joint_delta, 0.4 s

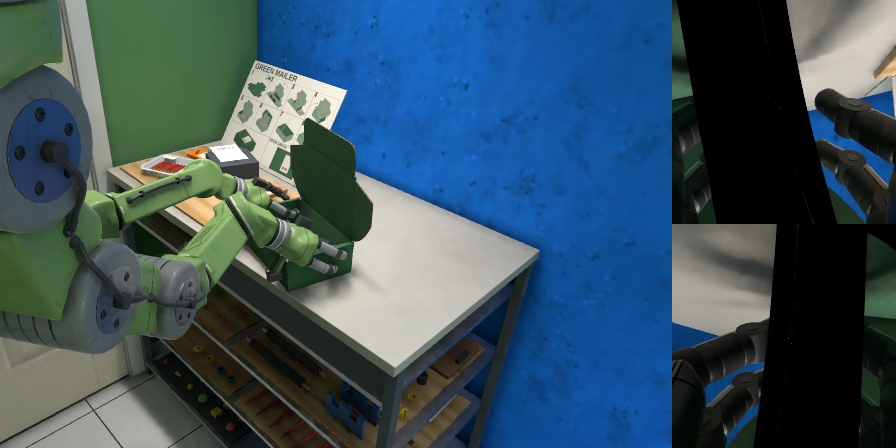R joints -32 17 23 47 -32 -68 -11, 685 -14 864, 77 -29 -56, 27 95 -13, 4, tips 18 -2 144, 18 18 143, -18 14 145, -18 -6 145. L joints 6 12 21 57 29 -41 -118, 749 216 868, 83 -10 -54, 27 93 24, 36, tips 18 26 146, 18 -26 146, -18 -26 147, -18 26 146. Torso joints 736. Base. Camera -6 -597 1459, 66 57 -49, 68 -73 6

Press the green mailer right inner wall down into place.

R488529466460452487518506t500497500i500502501m500504501r500497500 L500503499497500499500501t500500500i500500500m500500500r500500499 T499 B500500500
